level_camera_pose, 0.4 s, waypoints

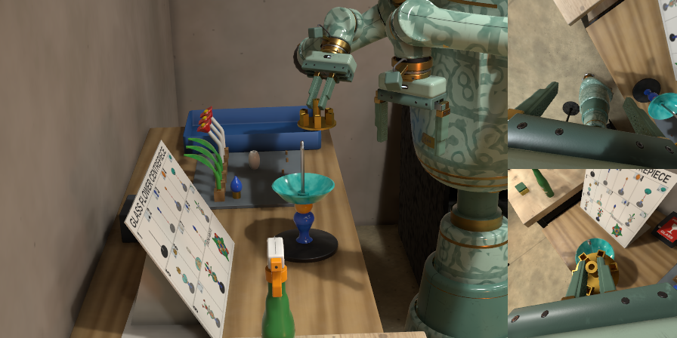R 119 525 1710, -36 71 -61, -86 0 50, 18. L 257 486 1330, 1 100 0, -71 0 70, 110. Base. Camera 847, -2 37 93, 100 4 0
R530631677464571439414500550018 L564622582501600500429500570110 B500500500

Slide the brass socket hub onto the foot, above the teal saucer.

R520633659465570438413499549008 L564622583
